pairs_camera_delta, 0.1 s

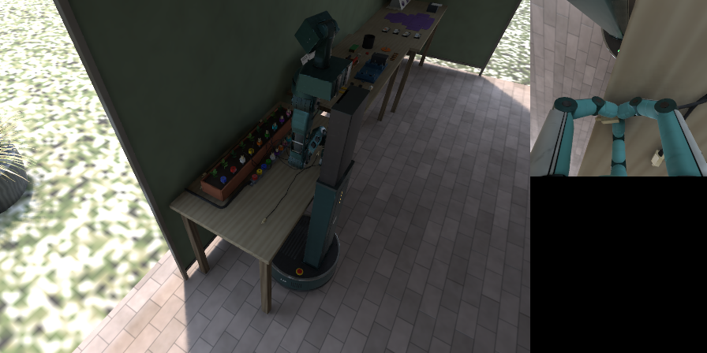R 385 -58 1871, 11 69 71, -73 -43 53, 6, tips 0 -10 133, 5 3 133, -17 10 136. Base. Camera 2154, -1 -68 -73

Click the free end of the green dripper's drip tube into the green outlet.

position x=+0 y=-7 z=-8 grip=+1 thumb thumb_x=+0 thumb_y=+15 thumb_z=-12 index index_x=-20 index_y=-11 index_z=-21 middle middle_x=+30 middle_y=-17 middle_z=-25 | base forward=+0 left=+0 turn_left=+0.0
